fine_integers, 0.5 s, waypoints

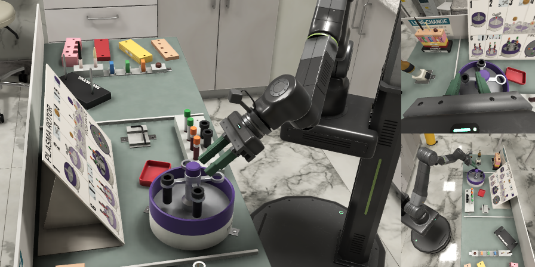R 235 702 203, 61 45 -65, 59 -81 0, 35. Base. Camera -34 1623 932, 25 -79 -56, -95 -32 4
23550,70229,20336,-25083,-8239,-11548,3478,0,0,0

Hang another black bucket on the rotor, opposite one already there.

26409,55034,20315,-25751,-7249,-11664,3478,-15,3,2
